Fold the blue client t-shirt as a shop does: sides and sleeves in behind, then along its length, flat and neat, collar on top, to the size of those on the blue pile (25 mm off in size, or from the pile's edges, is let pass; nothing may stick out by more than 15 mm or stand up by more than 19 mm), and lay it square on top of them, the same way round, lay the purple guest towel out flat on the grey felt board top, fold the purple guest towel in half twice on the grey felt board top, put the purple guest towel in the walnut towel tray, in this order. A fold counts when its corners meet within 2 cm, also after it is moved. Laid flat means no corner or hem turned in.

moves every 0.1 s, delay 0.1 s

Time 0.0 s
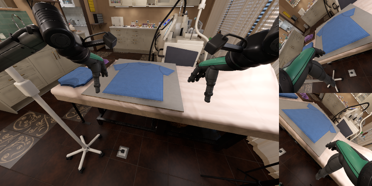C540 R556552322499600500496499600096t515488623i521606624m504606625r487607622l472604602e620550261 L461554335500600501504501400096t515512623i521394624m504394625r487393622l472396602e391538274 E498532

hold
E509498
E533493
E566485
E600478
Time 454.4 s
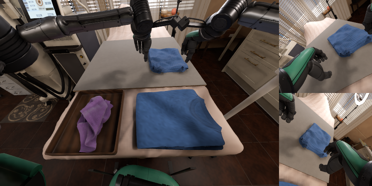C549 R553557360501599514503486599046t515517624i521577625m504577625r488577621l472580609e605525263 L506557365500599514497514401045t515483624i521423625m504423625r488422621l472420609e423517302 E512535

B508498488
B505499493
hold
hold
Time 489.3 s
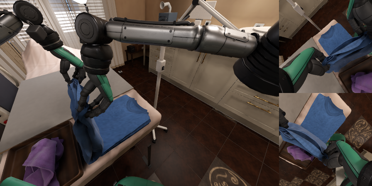C542 R456558298433556451545583534004t513539624i522557625m504558625r487552622l473553609e557516287 L429558333464589473428455447005t518461623i521441626m504441625r487446622l473444609e382535274 E512535

R517517512 L517518512498500502500
R516518511501500499500 L517519512498500502500
R516519511501500498500 L516519512498500503500
R516519511501500498500e509505500 L516519512499500503500
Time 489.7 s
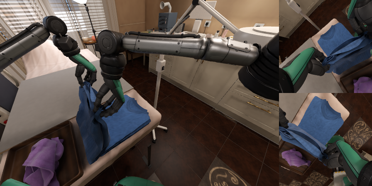C542 R463565303434558451546582535004t513539624i522557625m504558625r487552622l473553609e562520287 L437565338461587470430451448005t518461623i521441626m504441625r487446622l473444609e386538282 E512535

R516519512e508504500 L516519511499500502500
R516518511501500499500 L517519511499500502500
R516518511501500499500 L516518512498500503500
R516519511501500499500 L516519512r500501500
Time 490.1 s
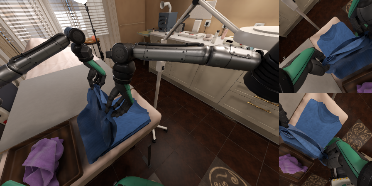C542 R469573308436559452548580536004t513539624i522557625m504558625r487552622l473553609e566522287 L443573343458585468432447449005t518461623i521441626m504441624r487446622l473444609e392541288 E512535

R516519511501500499500 L516519511499500502500
R515519511501500499500 L516519511499500503500
R515519511501500498500 L517519512499501503500e517503514
R516519512501500498500 L517519512499501503500
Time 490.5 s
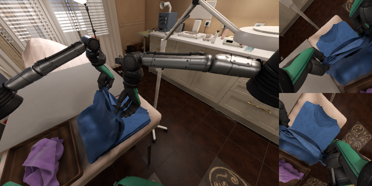C542 R476581313436561452549579537004t513539624i522557625m504558625r487552622l473553609e570526287 L450581348455582466434443451005t518461623i521441626m504441624r487446622l473444609e399544294 E512535

R516518511501500498500 L516518512499501504500
R516518511502500498500 L516519511500502504500
R516518511502500498500 L517519511500502504500
R516519511502500498500 L517519511500502504500
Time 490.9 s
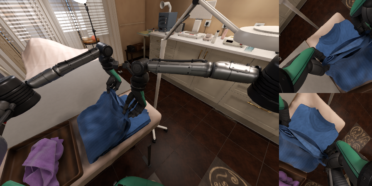C542 R483589318438563453551577538004t513539624i522557625m504558625r487552622l473553609e573529287 L456589353450579465436439453005t518461623i521441626m504441624r487446622l473444609e407546300 E512535

R515519511502500498500 L517519512500502504500
R516518511502500498500e504503499 L516519512500502504500
R516518511501500497500 L516519512500502504500
R516518511501500497500 L516519511500502504500
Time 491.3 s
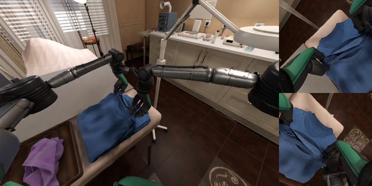C542 R489597323440566455553575540004t513539624i522557625m504558625r487552622l473553609e574532286 L463597358444576466439435455005t518461623i521441626m504441624r487446622l473444609e417548305 E512535

R514517510501500498500 L515517510500501504500
R512514509502501499500 L513514509500501503500
R509511506 L510511507500501502500
R507507504501500499500 L507508504500501501500
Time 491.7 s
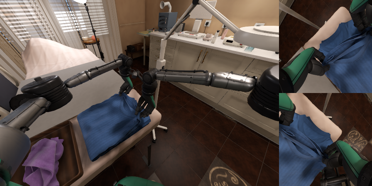C542 R495604328442568456555573541004t513539624i522557625m504558625r487552622l473553609e575534286 L469604362440572467442431457005t518461623i521441626m504441624r487446622l473444609e427550308 E512535

R504504502 L503504502
hold
hold
hold
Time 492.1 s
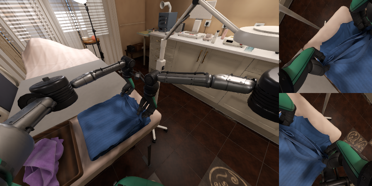C542 R497607329442569457555572542004t513539624i522557625m504558625r487552622l473553609e576535286 L471607364439572467442431457005t518461623i521441626m504441624r487446622l473444609e430551309 E512535

hold
hold
hold
hold
R500499500
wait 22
L500499500500500501500
hold
hold
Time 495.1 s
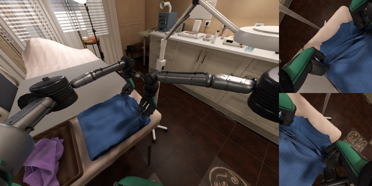C542 R497607329442569457555572542004t513539624i522557625m504558625r487552622l473553609e576535286 L471606364438571467443430457005t518461623i521441626m504441624r487446622l473444609e430551309 E512535

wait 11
R501501500 L501501500
R502502501 L503502501
R504503502 L505503502499500501500
R506504503499500501500 L506504503
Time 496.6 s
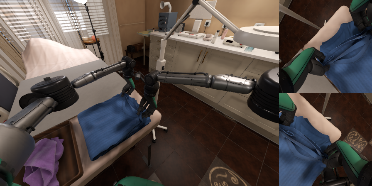C542 R498607329442569457555572542004t513539624i522557625m504558625r487552622l473553609e576536286 L472607364438571467443430457005t518461623i521441626m504441624r487446622l473444609e431551309 E512535

R508505504 L507505504499500501500
R508505505499500502500 L507505505499500501500
R508506505499500502500 L508505505499500502500
R508506505 L508506505
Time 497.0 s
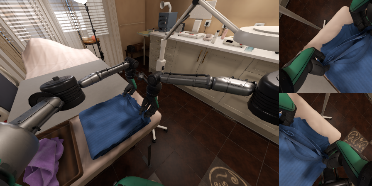C542 R500609331441567456554574540004t513539624i522557625m504558625r487552622l473553609e577537286 L474609366437569465444428458005t518461623i521441626m504441624r487446622l473444609e437551310 E512535

R508506504499500501500 L508506505500501501500
R508506505499500501500 L508506505499500501500
R507506504499500501500 L507505505499500502500
R506505503499500501500 L506504504
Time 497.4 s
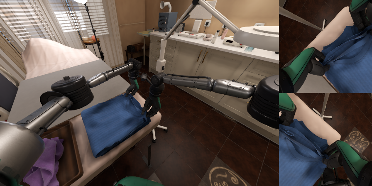C542 R504612333440566455552576539004t513539624i522557625m504558625r487552622l473553609e578540285 L478612368435568464445427460005t518461623i521441626m504441624r487446622l473444609e444552310 E512535

R505503502 L504503503
R503502502 L503502502
hold
L501500500
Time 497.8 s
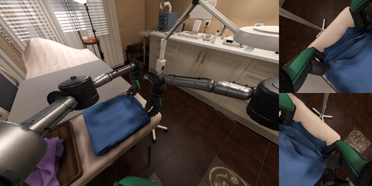C542 R505613334439565454552576539004t514539624i522557625m504558625r487552622l473553609e578541285 L479613369435567465446426460005t518461623i521441626m504441624r487446622l473444609e450552310 E512535

hold
hold
L500499500499500500500
hold
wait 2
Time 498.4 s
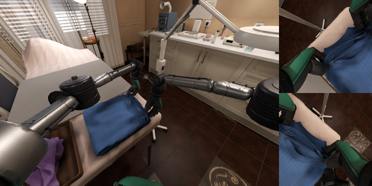C542 R505613334439565454552576539004t514539624i522557625m504558625r487552622l473553609e578541285 L479613369435567464446426460005t518461623i521441626m504441624r487446622l473444609e451552310 E512535

hold
L500500500
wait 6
R500499500500500501500t503513495i499491497
R500499499t502508497i499494498m500497499r500502500l500502500 L500499499
R500499499t502500499i499499499m500499500r500506500l500505500 L499499499t498489496
R499499499t501496500i499502500m500500501r500507499l499507500 L499498499t498494498i500506498m500501500r500498500l500498500
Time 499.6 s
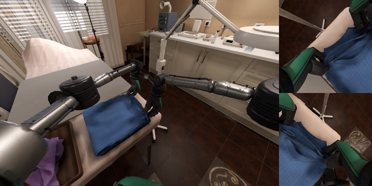C542 R505613334438564454551577539005t514538624i522557626m504558625r487553622l473554609e578542285 L479613369435567464446426460005t518461623i521441626m504441624r487446622l473444609e450552310 E512535

Rt501495500i500504500m500502500r500507500l500506500 Lt497503500i500500499m500499500r500494500l499494500
R499498499t501495500m500503500l500505500 L499498499t497506501i500498500m500498501r500493500l500493500
R499498499t501495500i500503500m500504500r500504500l500505500 Lt497508501i500496500m500496501r500493500l500493500
R499498499t500497500i500502500 L499499499t498507500i500496500
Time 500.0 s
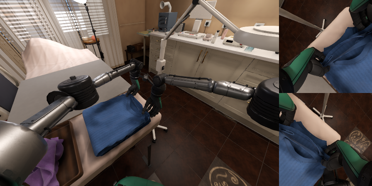C542 R505613334439564454551577539014t515532624i521561625m504561625r487561622l472562609e578541285 L479613368435567464446426460011t516466624i521440625m504439625r487440622l473438609e449552310 E512535

Rt500497500i500504500m500503500r500504500l500504500 L499499499t498506500i500497500m500497500r500496500l500497500
R499498499i500503500l500503500 Lt500502500i500498500m500498500r500497500l500497500
Rt500497500i500504500m500504500r500504500l500504500 L499498499t500502500i500497500m500497500r500496500l500496500
R499499499 L498498499i500497500m500497500
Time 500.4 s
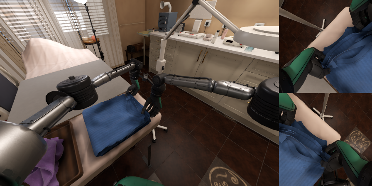C542 R504612334439564454551577539021t515529624i521565625m504564626r487565622l472567609e578541285 L478612368435567464446426460021t515472624i521436625m504435626r487435622l473433609e449552310 E512535

R499499499t500496500i500503500m500504500r500504500l500504500 Lt500503500i500496500m500497500r500496500l500497500
R498498499 L499499499t500503500m500497500l500497500
Rt500496500i500503500m500503500r500503500l500504500 L499499498t500503500i500497500m500497500r500497500l500497500
R499499499r500502500 Lt500503500m500497500r500498500l500497500
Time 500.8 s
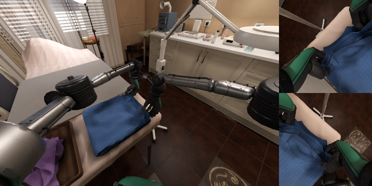C542 R504612333438564454551577539028t515525624i521568625m504569626r487569622l472571609e578541285 L478612368435567464446426460028t515475624i521431625m504431626r487431622l473429609e448552310 E512535

R499499499i500502500m500502500r500502500 L499499499i500498500r500498500
hold
R500499499i500501500 Li500499500
hold
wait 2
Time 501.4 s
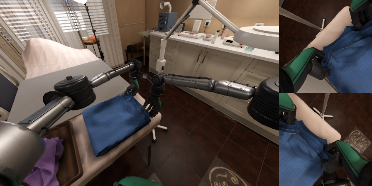C542 R504612333439564454551577539033t515523624i521571626m504571626r487572622l472573609e579541285 L478612368435567464446426460033t514477624i521429625m504429626r487429622l473427609e447552310 E512535

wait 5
R502500502t500499501m500501500r500501500l500501500 L502499501t501501500i500499500m500499500r500499500l500499500
R504499503t500497501i500502500m500502500r500502500l500502500e499497501 L505499503t501502500i500498500m500498500r500498500l500498500
R508499505t500498500 L508499506t500502500
R510499507 L510498508t500502500i500498500m500498500r500498500l500498500
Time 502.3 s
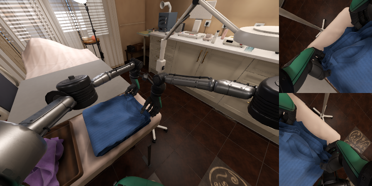C542 R505611334439564454551577539036t515521625i521572626m504572626r487573622l472575610e579540285 L479612368435567464446426460036t515478624i521427625m504428626r487427622l473425609e449551310 E512535

R513498509t500497500i500502500m500502500r500502500l500503500 L512497509t500503500i500498500m500497500r500497500l500497500
R513495509500500499500r500502500 L513495509501500500500i500498500
R510490507502500496500t500498500 L511491507504501497500
R506486505505500494500 L507485504507502495500
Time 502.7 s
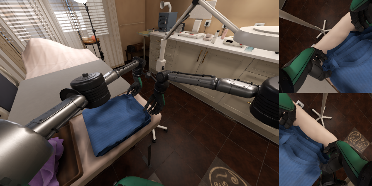C542 R510610337439565454552576539041t515519625i521575626m504574626r487575622l472578610e579540285 L484610372435567464446426460041t515481624i521425626m504425626r487424622l473422609e461549309 E512535

R503482503506500493500 L501482502508502494500
R501481501505500493500 L500481501507502494500
R501480501504500494500 L501481500506501495500e475494503
R501481501503500496500 L502481500505501496500e480492502
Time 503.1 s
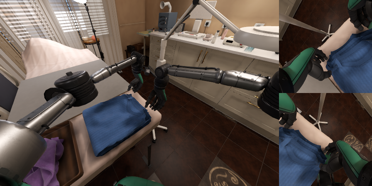C542 R512603339446574460559568544041t515518625i521575626m504575626r487575622l472578610e580534285 L486603374440576474439436454042t515481624i521425626m504424626r487424622l473422609e449548311 E512535

R501483501503500496500 L501483499504501496500
R500485500502500497500e499487499 L500485499503501497500
R499488500502500498500 L499488500502500498500
R500491500501500498500 L500492500501500499500
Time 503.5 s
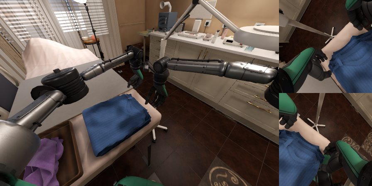C542 R512597339449578463562563546041t515518625i521575626m504575626r487575622l472578610e579529284 L486597374443580479435441451042t515481624i521425626m504424626r487424622l473422609e442545311 E512535

L500496500
hold
hold
hold
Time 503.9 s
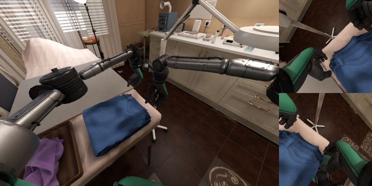C542 R512595339451579463563562547041t515518625i521575626m504575626r487575622l472578610e579527284 L486595374444580480435442451042t515481624i521425626m504424626r487424622l473422609e441545311 E512535

R497499497502500498500t500501500l500499500 L498500497501500498500i500501500m500501500r500501500l500501500
R494499494503500496500t500502500i500499500m500499500r500498500 L495500494502500495500t500499500r500502500l500502500
R489499492505500494500t500506499i500497499m500498499l500498500 L490500491503499492500t500494499i500503499m500502499
R486500489506500492500t500503500i500497500m500497500r500497500 L486500489504499491500t500498500i500503500m500503500r500503500l500502500
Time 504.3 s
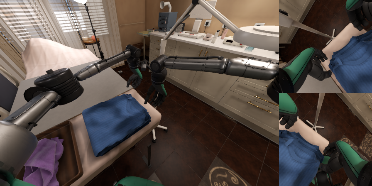C542 R510595338454582465565558549039t515520624i521574626m504574626r487574622l472577610e578526284 L485595372448583481432446450040t515481624i521426625m504425626r487425622l473424609e437546311 E512535

R484501488508500490500t500503500m500499500l501497500 L484501486504498489500t500499500i500501500m500501500l500503500
R483502486509499488500t501506499i499497500m500498500r500496500l501496500 L484503485504498487500t500495500i500503500m500502500r500504500l500504500
R482502486509499487500t500499500i499500500m500499500l500496500 L484504485505498486500t500497500i500503500m500504500
R483503487509500488500t500503500i500497500m500498500r500496500l500496500e473487503 L484504486505498486500t500497500m500502500r500504500l500504500
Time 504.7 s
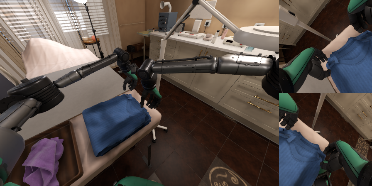C542 R504596333467591475573541555031t515526624i521571625m504572625r487571622l473573610e573522285 L479597367463592486426461445032t515476624i521429625m504428625r487429622l472427609e420549306 E512535

R484505488510500488500t500499501m500498500l500499500 L484506486505499486500t500500501m500502500l500502500
R484507488510500488500t500501500i500499500m500499500r500496500l500496500e472497503 L485507486505499486500t500499500r500504500l500504500
R484510488509500488500t500506499i500497499m500497499e473510505 L485511486505499486500t500494498i500503499m500503499
R484512488509500488500t500504500i500495500m500495500r500497500l500496500e473516505 L485513487505499487500t500495500i500505500m500505500r500503500l500504500
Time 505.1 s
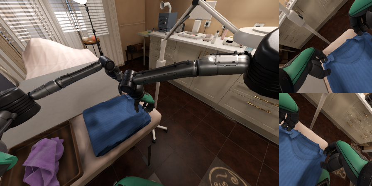C542 R498600329484598489578520559029t515526624i521569625m504570625r487566622l472569610e561518287 L473600362482598493421482442029t515474624i521431625m504431625r487433622l472431609e403553296 E512535

R487514490508500489500t500503500i500496500e475519504 L487514489505500488500m500505500l500502500
R489513492507500490500t500502500i500497500m500496500r500498500l500498500e477520503 L490512491505500489500t500499501i500503500m500504500r500502500l500502500
R493511494506500493500t500503500i500499500m500499500e484517502 L493510493503499491500t500498500i500501500m500501500
R495508496504500495500t500507498i500497499m500499499e489513501 L495509495502499494500t500493498i500504499m500502499
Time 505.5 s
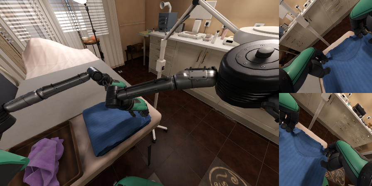C542 R494605325499600499580501560019t515530624i521564625m504564625r487564622l472566610e551525289 L469605358499600501420499441019t515470625i521436625m504436625r487436622l472434609e392553285 E512535

R498503499t500499500i500500501m500499500 Lt500499500i500499500m500501500
Rt500503499i500498500m500498500 Lt500495499i500502500m500501500
Rt499497501i500500501 Lt501492498i500503499m500502500
Rt500502500i500498499m501500500 Lt500503500i500501500m500500501
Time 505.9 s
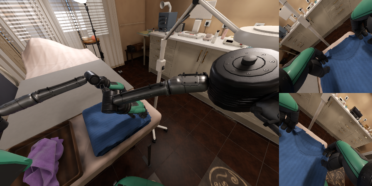C542 R493606325502600502580497560014t515533623i521562625m504563625r487563622l472565610e548528289 L468606357502600502420503440013t515465624i521437625m504437625r487437622l472435609e389553282 E512535

R500501500t500498501i500501500 L500501500t499506501m500499500
R500507501i500501500e501511501 L501507499i500498501m500499500
R500513503e502518501 L503513499
R500511502m499500500e501515501 L502511499
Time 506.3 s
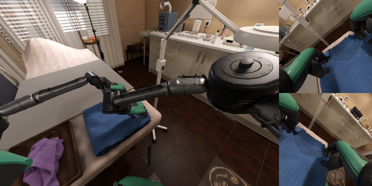C542 R493608325502600502580497560016t515532624i521563625m505563625r487563622l472565610e548530289 L468608357502600502420503440016t515469624i521437625m504437625r487437622l472435609e389554282 E512535

R500504501t500499500e500506500 L501504500
hold
hold
hold
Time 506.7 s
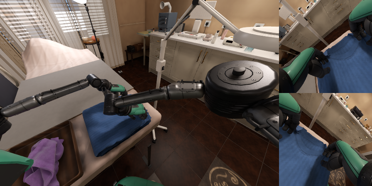C542 R493611326502600502580497560017t515531624i521563625m504563625r487563622l472565610e549534289 L469611357502600502420503440017t515469624i521437625m504437625r487437622l472435609e390555282 E512535

R500505500 L500505500
R500509500e501510500 L500508500
R500507499e502510500 L500507500
hold
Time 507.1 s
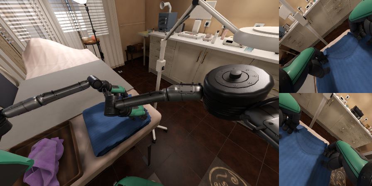C542 R493613326502600502580497560017t515531624i521563625m504563625r487563622l472565610e549536289 L469613357502600502420503440017t515469624i521437625m504437625r487437622l472435609e390555282 E512535

hold
hold
hold
R500501500 L500502500
R500503500e501507500 L500503500
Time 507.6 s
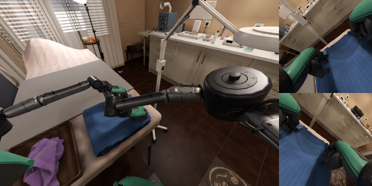C542 R493613326502600502580497560017t515531624i521563625m504563625r487563622l472565610e549537289 L469613357502600502420503440017t515469624i521437625m504437625r487437622l472435609e390556282 E512535

Re501508500
hold
hold
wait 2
R500502500 L500502500
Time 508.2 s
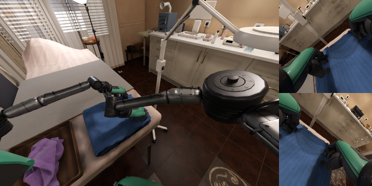C542 R493614326502600502580497560017t515531624i521563625m504563625r487563622l472565610e549539289 L469614357502600502420503440017t515469624i521437625m504437625r487437622l472435609e390556282 E512535

R500503500e501507500 L500503500
Re501508500
hold
hold
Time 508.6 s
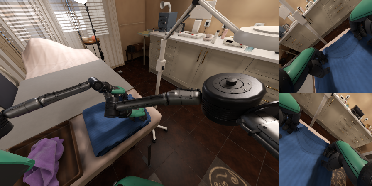C542 R493615326502600502580497560017t515531624i521563625m504563625r487563622l472565610e549541289 L469615357502600502420503440017t515469624i521437625m504437625r487437622l472435609e390556282 E512535

L500500499
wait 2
R500502500 L500501500
R500503500e500507500 L500503500
R500503500e500507500
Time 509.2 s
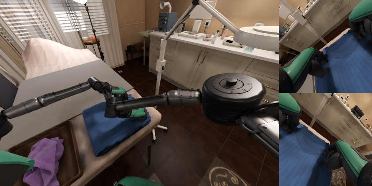C542 R493615326502600502580497560017t515531624i521563625m504563625r487563622l472565610e550541289 L469615357502600502420503440017t515469624i521437625m504437625r487437622l472435609e390556282 E512535

Re501504500
hold
hold
hold
R500502500t500500501 L500502500t501500501
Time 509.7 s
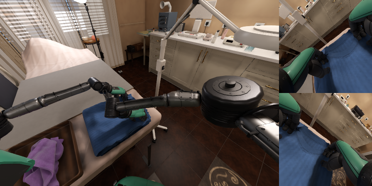C542 R493615326502600502580497560017t515531624i521563625m504563625r487563622l472565610e550543289 L469615357502600502420503440017t515469624i521437625m504437625r487437622l472435609e390556282 E512535

R500503500e501507499 L500503500
Re501508499 L501503500
hold
hold
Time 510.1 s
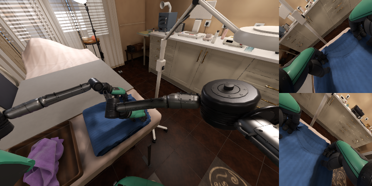C542 R493616326502600502580497560017t515531625i521563625m504563625r487563622l472565610e550545289 L469616357502600502420503440016t515469625i521437625m504437625r487437622l472435609e391557282 E512535

Rt500500499 Lt500501499
R500501500
R500502500 L500502500r500500499
R500504499t500499500e500507499 L500503500
Re500507499
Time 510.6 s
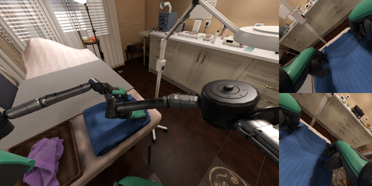C542 R493616326502600502580497560017t515531624i521563625m504563625r487563622l472565610e550545289 L469617357502600502420503440017t515469624i521437625m504437625r487437621l472435609e391557282 E512535

Ri501499500 Lr500501500l500502500
Lt500496500i500502500m500501500r500505501l500506500
Lt501492498i500505499m500502499l500505500
L500501500t501492498r500504500
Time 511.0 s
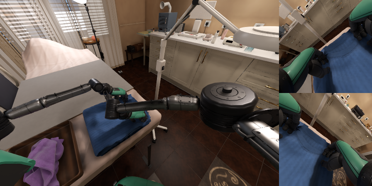C542 R493617326502600502580497560017t515531624i522562625m504563625r487563622l472565610e550547289 L469617357502600502420503440014t515467624i521439625m504438625r487440622l472439609e391557282 E512535

Ri499500500 Lt500496499m500502500r500503500l500502500
R500502500 L500501500t500502501i500499500m500500501
R500504500e500507499 L500503500
R500504500i500501500e500509499 Lt500503501r500501500l500501500
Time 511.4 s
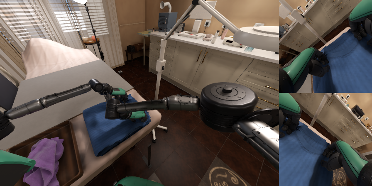C542 R493617326502600502580497560017t515531624i521562625m504563625r487563622l472565610e550547288 L469617357502600502420503440007t516463623i521441624m504440625r487443622l472441609e391557282 E512535

Li500499501r500501500
Lt499503501
hold
Lm500501500r500501500l500501500
hold
R500502500 L500501500r500502500
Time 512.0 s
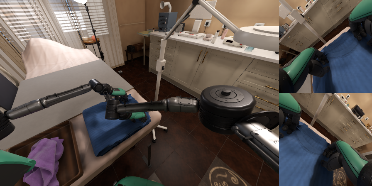C542 R493618326502600502580497560017t515531624i521562625m504563625r487563622l472565610e551549288 L469618357502600502420503440010t515466624i521441625m504440625r487444622l472443609e391557282 E512535

R500503500e500505499 L500503500
R500503500t500500501e499507499 L500504500
Re500505499
R501502500 Ll500501500
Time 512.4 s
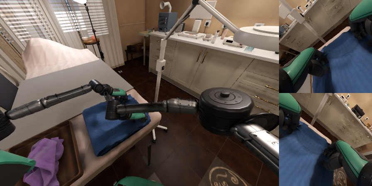C542 R493619326502600502580497560017t515531625i521562625m504563625r487563622l472565610e551550288 L469619357502600502420503440010t515466624i521441625m504441625r487446622l472443609e391557282 E512535

Rt500499500
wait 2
R500503500 L500502500
R500504500e500508498 L500504500
Ri500501501
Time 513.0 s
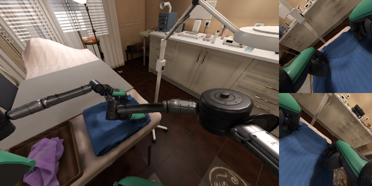C542 R493619326502600502580497560017t515531625i521562625m504563625r487563622l472565610e551551288 L469619357502600502420503440010t515466624i521441625m504441625r487446622l472444609e391558282 E512535

hold
Rt500499500
Ri500502500
Rm501499501
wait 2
